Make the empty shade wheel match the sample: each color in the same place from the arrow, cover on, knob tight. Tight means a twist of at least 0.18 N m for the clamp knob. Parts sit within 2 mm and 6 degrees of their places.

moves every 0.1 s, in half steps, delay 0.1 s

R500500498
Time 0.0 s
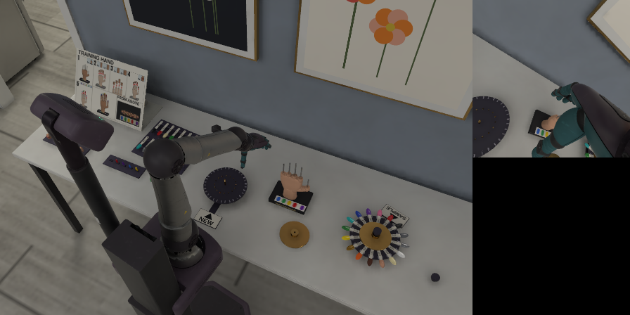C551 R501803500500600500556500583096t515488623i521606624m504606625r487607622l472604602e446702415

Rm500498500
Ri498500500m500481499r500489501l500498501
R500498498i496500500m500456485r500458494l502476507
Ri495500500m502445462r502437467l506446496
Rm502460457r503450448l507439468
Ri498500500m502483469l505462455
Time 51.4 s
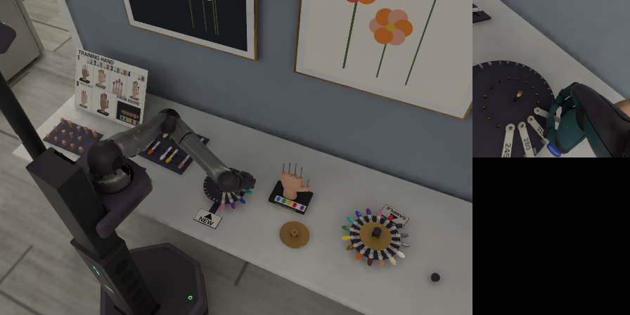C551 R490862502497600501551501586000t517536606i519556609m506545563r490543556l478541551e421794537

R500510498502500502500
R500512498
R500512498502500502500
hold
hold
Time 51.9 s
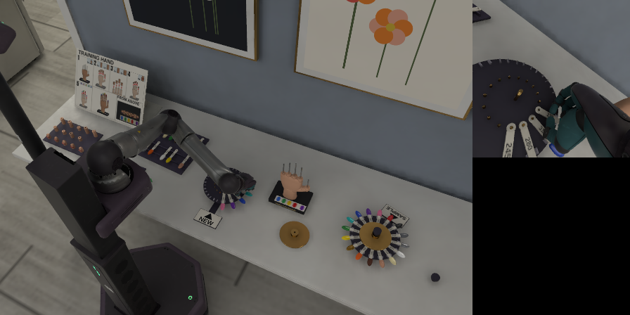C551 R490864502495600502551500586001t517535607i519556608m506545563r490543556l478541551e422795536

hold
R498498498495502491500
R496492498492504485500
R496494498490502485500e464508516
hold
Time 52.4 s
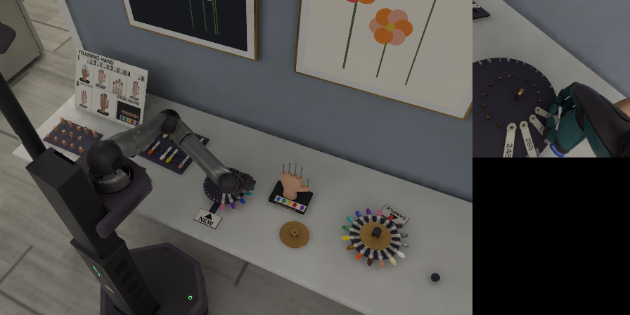C551 R490864502499600500552500586001t517535607i519556608m506545563r490543556l478541551e420795538

R500502498
R500504498
hold
R500504498
hold
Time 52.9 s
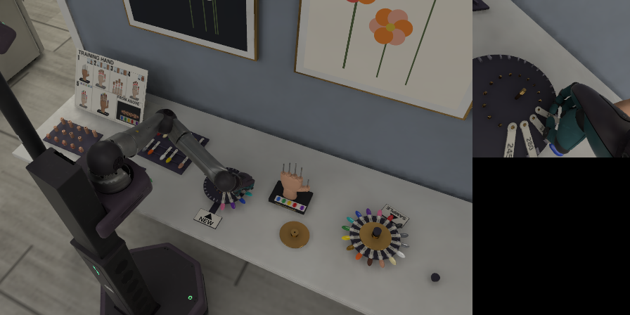C551 R490864502503600497552501585001t517535607i519556609m506545563r490543556l478541551e417796539

hold
Rt501504498i500496498
Rt500501499i500499499
R500500498t500499500i500501500
Rt500497500i500504500
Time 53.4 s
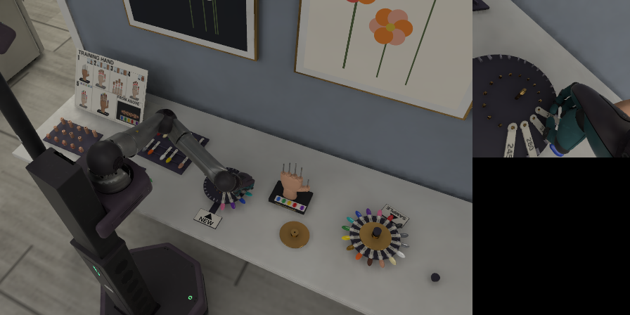C551 R490864502503600498552501585001t517535607i518556608m506545563r490543556l478541551e417796539

Rt500495501i500505500
Rt500498500
hold
Ri499502501
R498496500
R498482500
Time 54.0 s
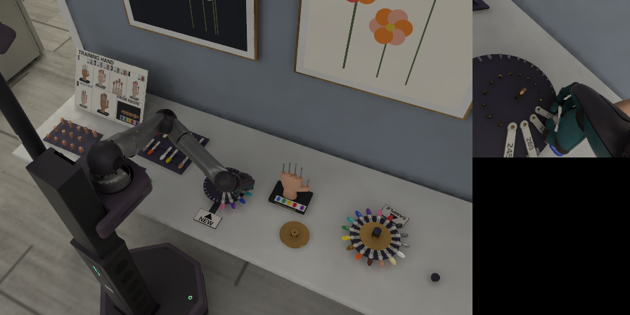C551 R490864502503600497552501585006t517532607i519560608m506545563r490543556l478541551e417796538

R496466504500504500500
R479444522500512500500i500502500m500499503r500499502l500499502e464468528
R458432545502524500500i500501500m500498507r500499504l500499503e428448548
R433432575502536500500i500500499m500498507r501497505e378432562
R415444593502546500500m500500507r500499506l501499505e337416565
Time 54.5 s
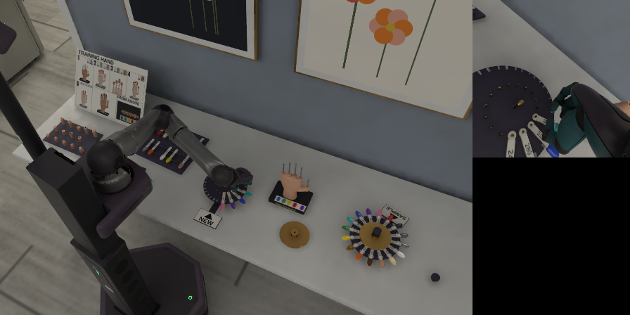C551 R488858504503600497555501583007t517532607i518563609m506545564r490542557l478541552e412791542

R401458605500554502500m500500505r500500504e307408552
R396468611500556502500m500500502r500500504l501499504e291400532
R396476613500558500500m500500502r500500502e290388507
R396484613500556500500r500500502l500500502
R396490613500558500500l500500501e341350469
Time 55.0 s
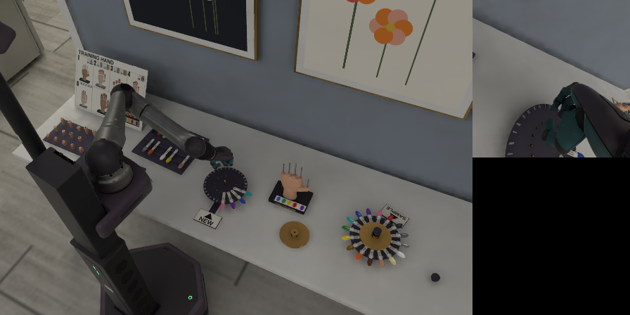C551 R468848527501600498583500556006t517532607i518562608m506543573r490540565l479539558e375772553

R398496611500556500500e396330459
R407498604500552500500e457318459
R416502593500546500500
R425502590500542498500
R424500600502542496500e641342464
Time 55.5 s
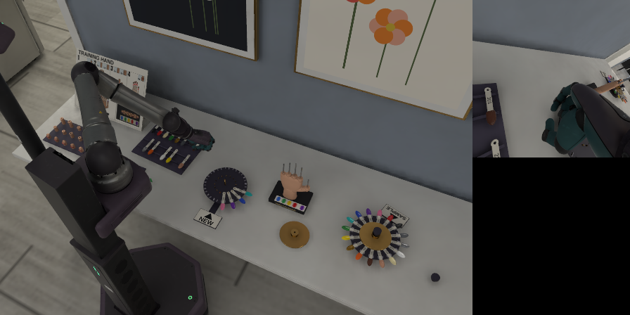C551 R449848547499600498597501523006t517532607i518562608m506543574r490541566l479539559e355738546

R417500609502548496500
R404508610502552498500
R397520607500556502500
R395534606500556502500
R399544605500556502500
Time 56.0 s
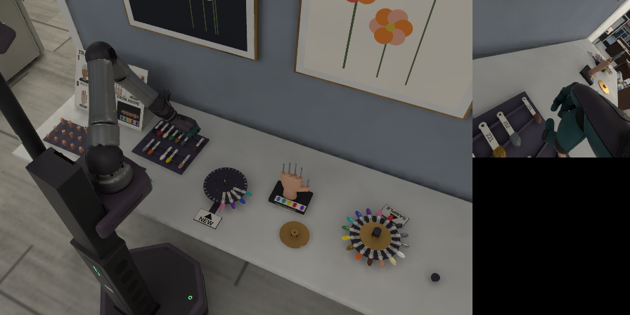C551 R432849569501600500599499489006t517532607i518562608m506543574r490541566l479539559e376719542

R411560592500550502500
R425570576500542502500e501610540
R450572548500526502500e504596531
R475562525502514500500
R493540507
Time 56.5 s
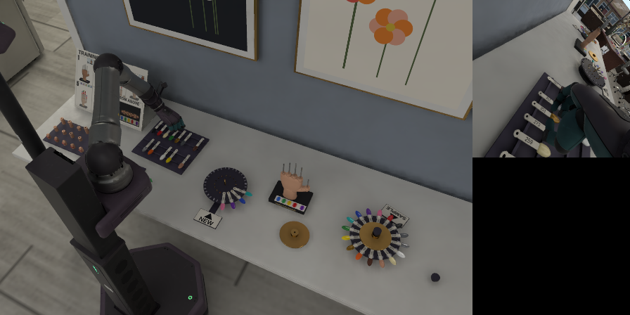C551 R412862590500600499588500453006t517532607i518562608m506543574r490541566l479539559e376738550

hold
hold
R500498498500500500500
R500498498
hold
hold
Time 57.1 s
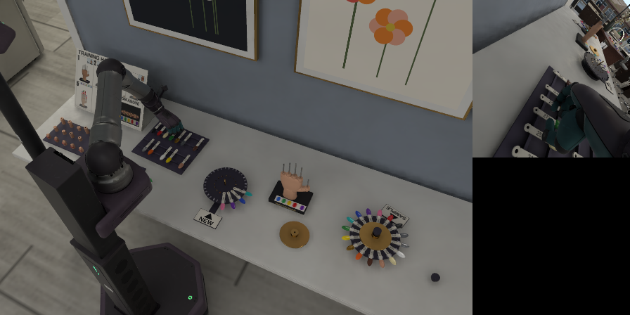C551 R411867591500600500587500451006t517532607i518562608m506543574r490541566l479539559e376744551

R502506496
R504512496502502500500
R504518496
R502518496
R500514496
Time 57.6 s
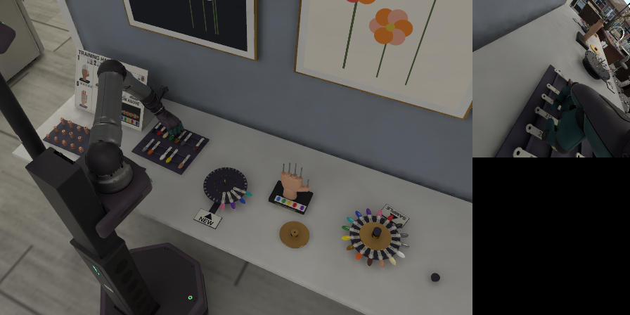C551 R411869591500600500587500451006t517532607i518562608m506543574r490541566l479539559e376745552

R500510496
hold
hold
R500500498
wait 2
R500500498500500502500t500505500i500495500
hold
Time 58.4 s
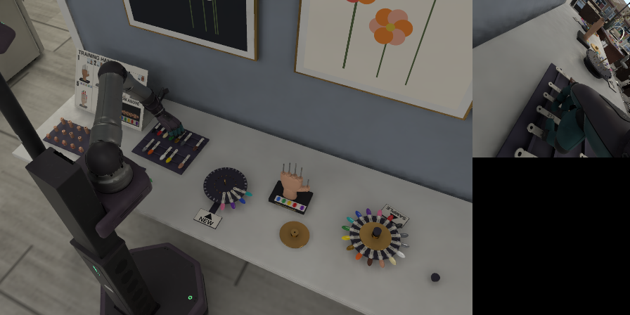C551 R411871591500600500587500450006t517532607i518562608m506543574r490541566l479539559e376747552

hold
Ri500495500
hold
Rt500498499i500499499
Rt501501497i501497497m500500498r500500498l500500498
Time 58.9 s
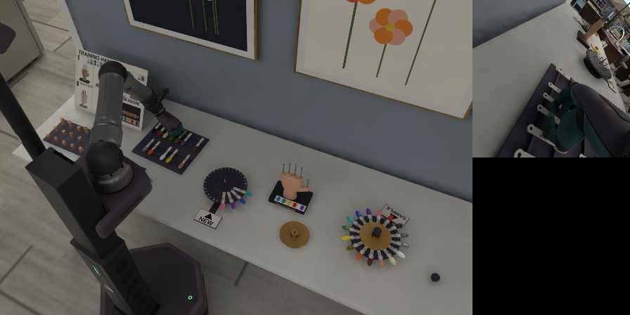C551 R412871591500600500587500450000t517536607i518558609m506543574r490541566l479539559e376747552

Rt501503497i501497497m500500497r500500497l501500497
Rt501504498i501495498m500500497
Rm500500497r500500497l501501497
R500496498m500500497r500500497
R498488498m500500497l500500498
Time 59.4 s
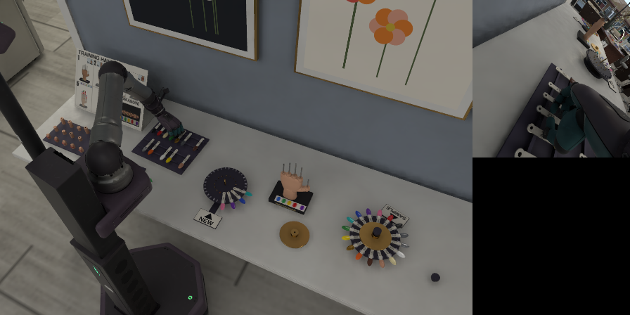C551 R412871591500600500587500450000t518535606i519557607m506543571r490540563l479539556e376747552

R500478498m500500497r500500497l500500498
R500470498
R500470496m500500497r500501497l500501498
hold
hold
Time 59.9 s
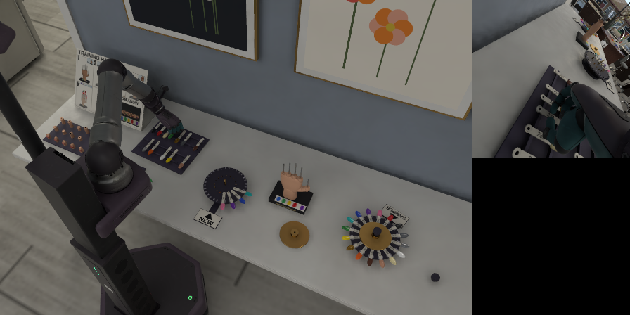C551 R411867591499600500587501450000t518535606i519556607m507543566r490541558l479540553e376744551

Rt500505498m500501498r499501499l500501499
hold
hold
Rm500501499r500501499
hold
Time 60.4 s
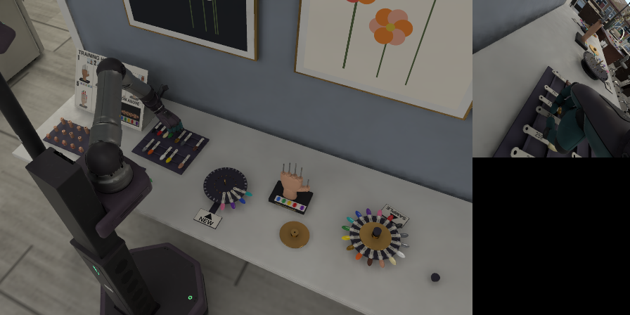C551 R411866591499600500587501450001t517535606i519556607m507544563r490542557l478542551e376743551

R502498498
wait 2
R505482495500498500500
R510464487500494500500
R528444471500482500500
R548436449500466500500
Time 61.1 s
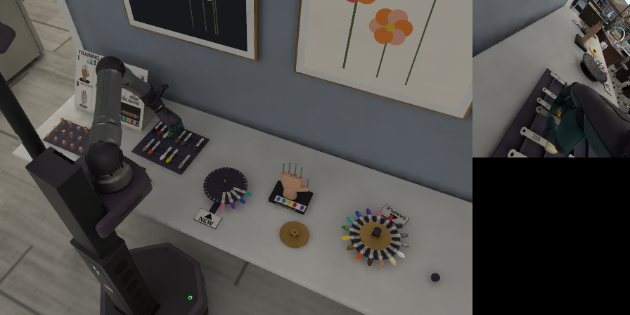C551 R412863590499600500588501452001t517535606i519556607m507545563r490543556l478542551e376741550

R571438428500450500500e506404464
R587444412498438500500e504408462
R596456403498432500500e496426465
R597466399498430500500e473454475
R588476404498434500500e441494489
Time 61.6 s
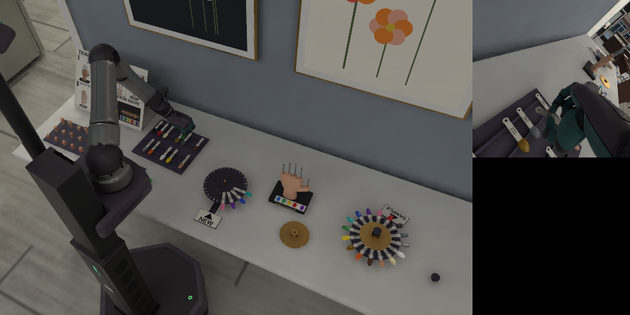C551 R428852575500600499599500489001t517535606i519556607m507545563r490543556l478542551e377723544

R577486408498442500500
R573490414498446502500e355624519
R575490414498444502500e364676526
R582484417500440500500e418700529
R593482414502434498500e494692534
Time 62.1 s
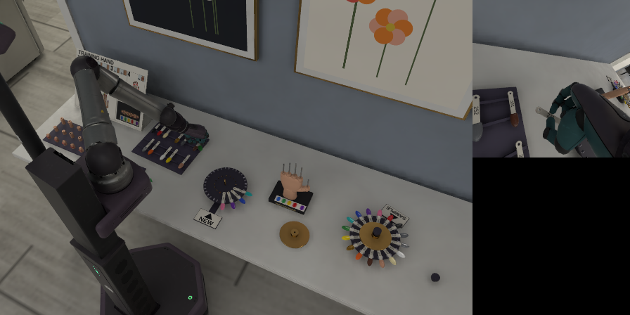C551 R445850555499600496595502531001t517535606i519556607m507545563r490543556l478542551e356735545

R599488409502428498500
R602496401502426498500e629652535
R603502397502424498500e672628526
R601508395502426498500e697614507
R601514393502426500500e713600485
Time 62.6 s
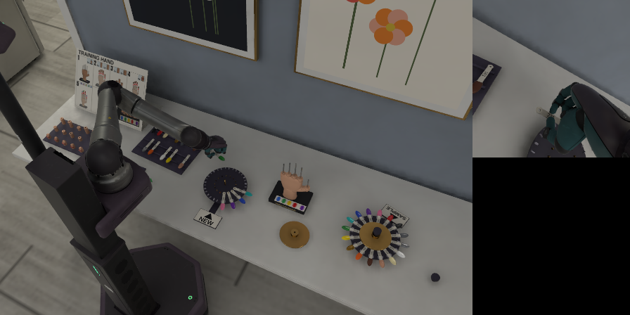C551 R465848537502600496567501574001t517535606i519556607m507545563r490543556l478542551e368770552

R601520393502426500500e716594459
R601528393502428500500e709582438
R592538400502434500500e684574423
R581548411502442500500e653562419
R556554436502458500500e603552432
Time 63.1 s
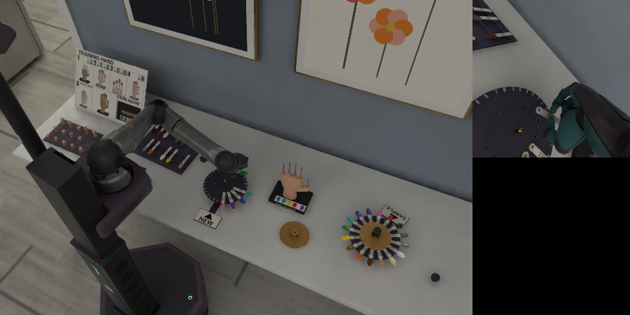C551 R486853516504600498522501598001t517535606i519556607m507545563r490543556l478542551e410789544

R533554462502474500500e558540452
R512538483
hold
R500506498t501505497i500497499
hold
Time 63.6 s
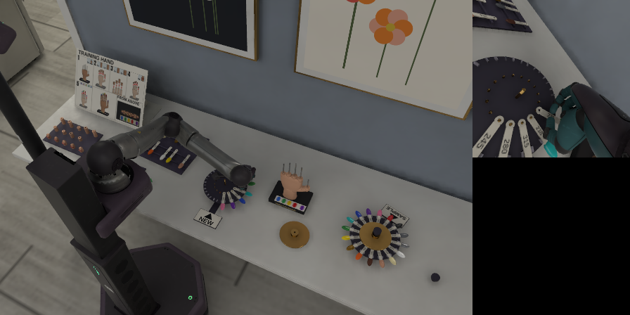C551 R491862509504600499507500600001t517535606i519556607m507545563r490543556l478542551e423797535

hold
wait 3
R498498500
hold
hold
R496500500501498494500
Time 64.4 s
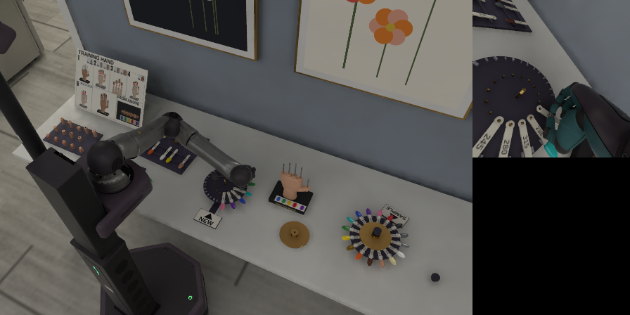C551 R491862509504600499507500600001t518535606i518557608m507545563r490543556l478542551e423797535

R494500497499498490500
R494502497499498490500
R496504498
R498508498
R500510500502500502500
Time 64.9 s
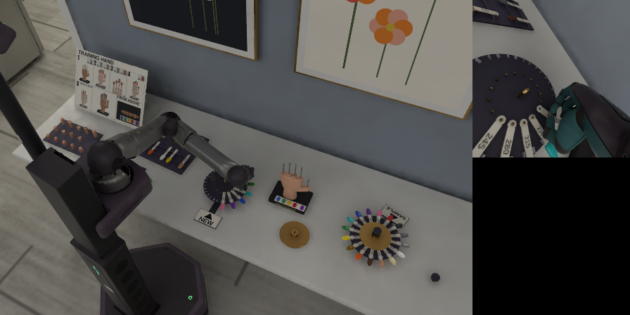C551 R491862509509600499506500600001t518535606i518557608m507545563r490543556l478542551e421797536

R500512498501500508500
R500510498501500512500
R500508498
hold
Rt501504498i501495497
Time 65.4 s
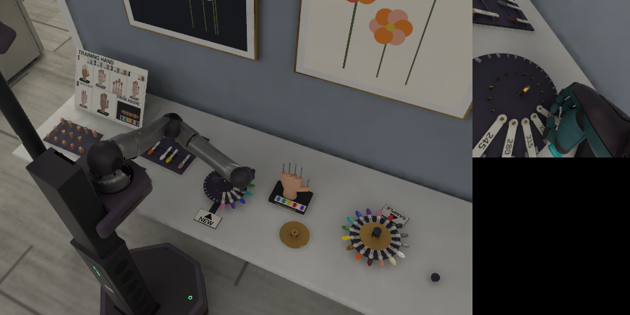C551 R491864509504600500506500600001t518535606i518557608m507545563r490543556l478542551e423798534

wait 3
Rt500503499i500497498
Rt500501500i500499500
R498498500t500499500i500501500
Rt500496501i499503500
Rt500496500i499504500
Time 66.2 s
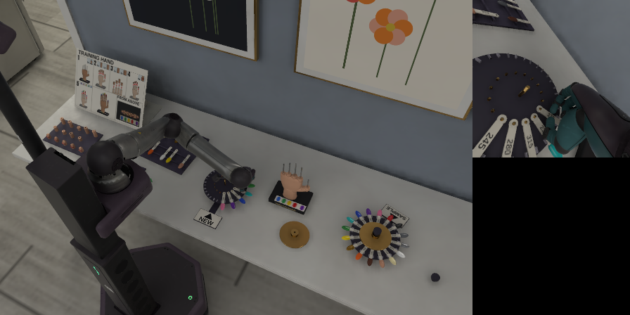C551 R491865509504600500506500600002t518534606i518557608m507545563r490543556l478542551e423798534

Rt500499500i499504500m500499504r500499502l500499501
R500496498m500498507r500498506l501497503
R498482500m500498507l501498505
R494462501500504500500m500500506l500499503
R474442515500518500500m500500505r500500502l500500502e468468532
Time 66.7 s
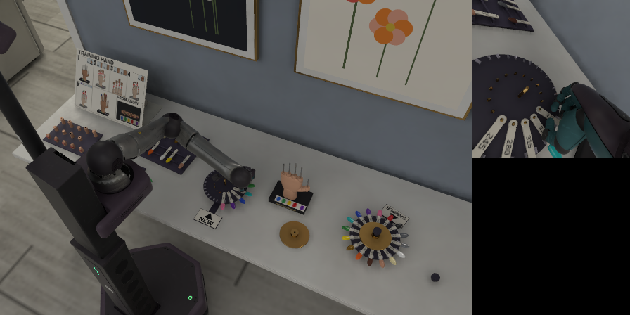C551 R491863509504600500506500600005t518532606i518562608m507543570r490541562l479539555e423797534

R450432528500536500500m500500502r500500502l501499502e431458552
R422438547500556502500m500500502r500500502l501500502e385446571
R402448559502570502500r500500502e348430577
R392462566502580502500r500500502l500500502e314416573
R386472565500584502500e292406554
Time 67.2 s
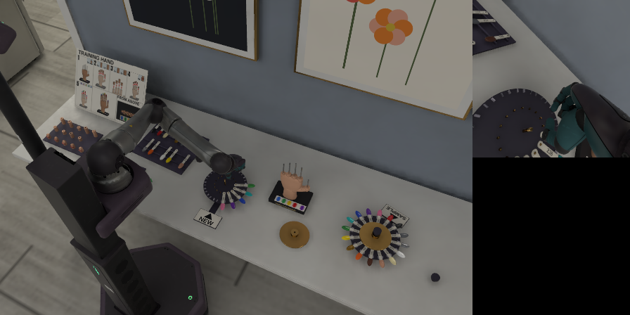C551 R478851518503600499538500593005t518532606i518562608m507543574r490541565l479539558e408788545

R384482565500584502500l500500501e279398530
R384488565500584502500e276384504
R384494565500584500500e289368475
R384498565500586500500e318344454
R386504565500586500500e372324443
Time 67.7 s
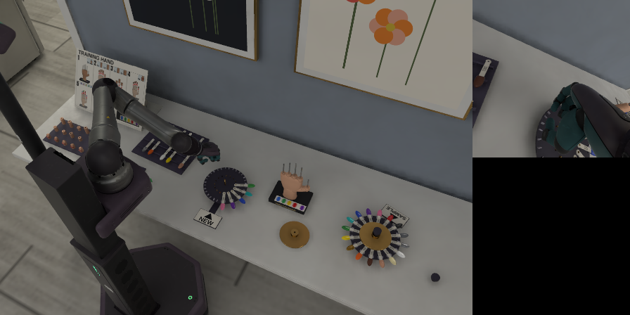C551 R454848532501600499584500554005t518532606i518562608m507543574r490541566l479539559e364766552

R385508567500584500500
R387514569500584498500
R387516573500582498500
R389524573500582498500
R389534571500582500500
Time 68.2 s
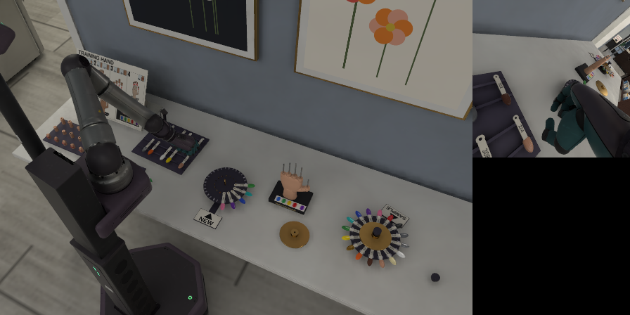C551 R431851546500600500600500496005t518532606i518562608m507543574r490541566l479539559e351730541

R398550562500574502500
R411564554500564502500e535540530
R441570535500544502500
R469564521
R491544507502510502500
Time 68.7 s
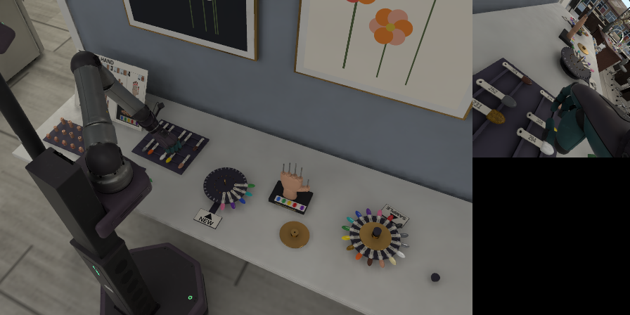C551 R412863557501600500588499452005t518532606i518562608m507543574r490541566l479539559e359729544

hold
hold
hold
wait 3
R502498496
hold
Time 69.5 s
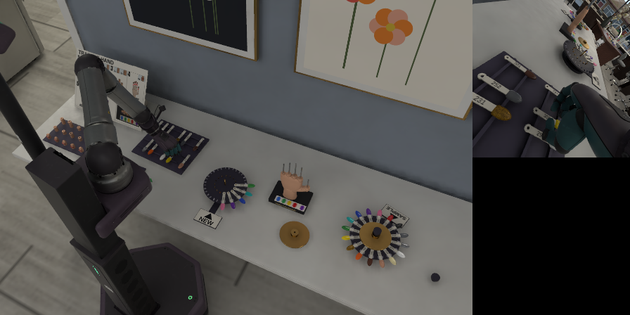C551 R412867558500600500586500450005t518532606i518562608m507543574r490541566l479539559e360734546

hold
R502506496
R503512494498500500500
R503518494
R502518496
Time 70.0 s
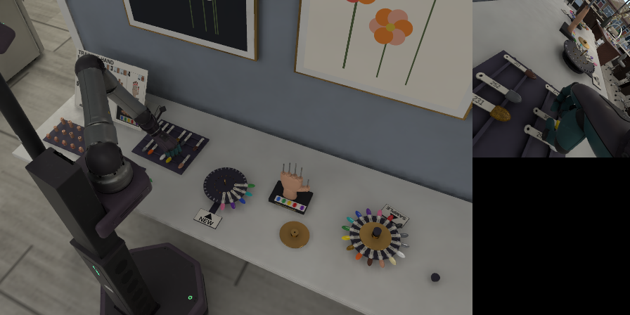C551 R412868557500600500586500450005t518532606i518562608m507543574r490541566l479539559e360735546

R500516498
R500512498
R500506498
hold
hold
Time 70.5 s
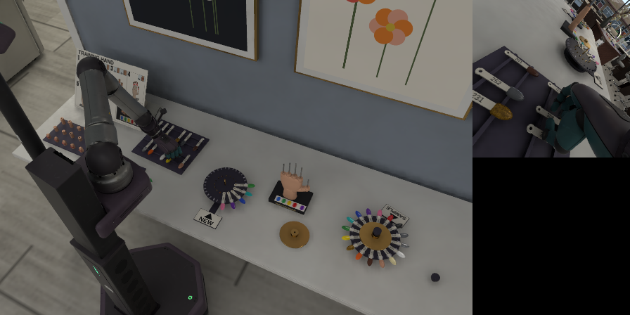C551 R412871557500600499586500450005t518532606i518562608m507543574r490541566l479539559e360738547

hold
Rt500505500i501495500
hold
Ri501495500
Rt500498500i500499500
Rt500499499i500498499
Rt501502497i501496497m500500497r500500497l501501498
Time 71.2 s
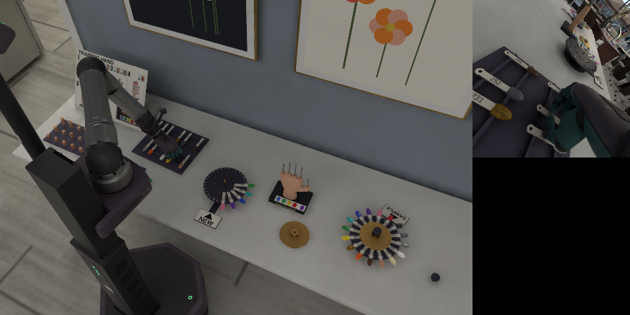C551 R412871557500600499586500450000t517535606i519558608m507543574r490541566l479539559e360738547

Rt501504498i501495497
Rm500500497r500500497l501501497
R500494498m500500497r500500497
R500488498m500500497l500500498
R500478498t500505498i500496499m500500497r500500497l500500498
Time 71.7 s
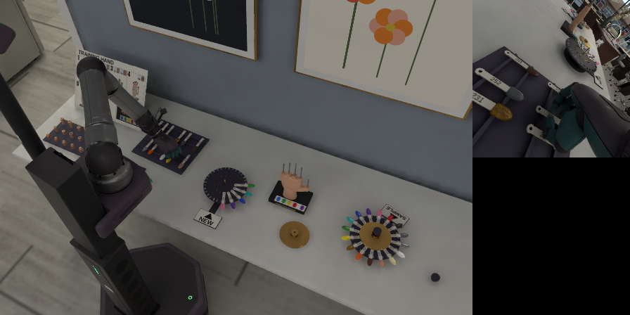C551 R412871557500600499586500450000t518534606i519556607m507543569r490541562l479540556e360738547

R500470498
R500472498m500500497r500501497l500501498
R500482496
Ri501495497m500500497r500501497l500501498
hold
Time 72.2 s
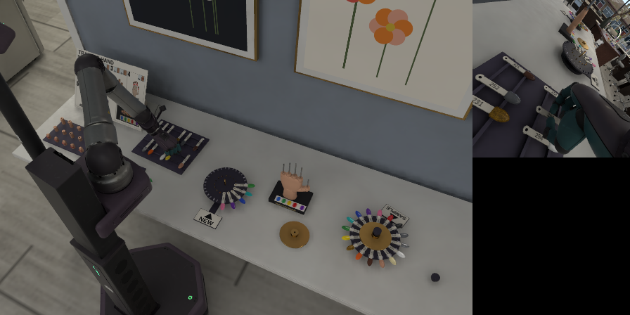C551 R412866557500600499586500450000t517535606i518557608m507543565r490541558l479541553e360734546

R500498498
Rm500501499r500501499l500501499
R500496498
R504484496500496500500
R509468493500492500500
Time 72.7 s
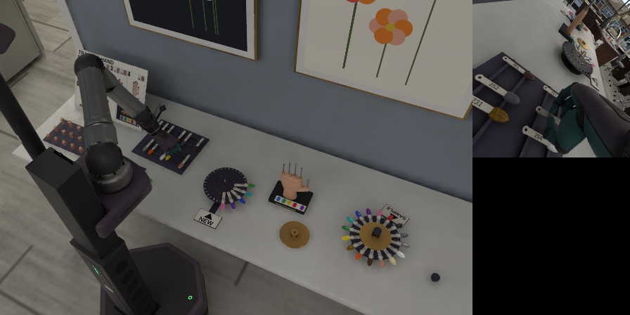C551 R412866557500600499586500450001t517535606i519556608m507544563r490542556l478542551e360734546

R526452487500478500500
R545442475500462500500
R569444464500442500500
R584450456500426500500
R593460449500418500500
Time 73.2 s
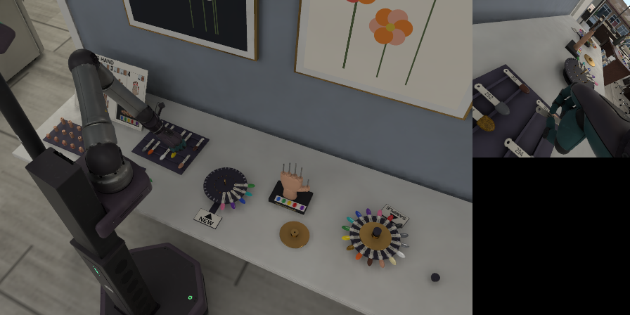C551 R420856553500600499596500472001t517535606i519556608m507544563r490542556l478542551e358726542

R595468445498414500500
R597474443498414502500
R597478445498412500500e437700523
R599482447500412500500e492718535
R599484449502410498500e556712539
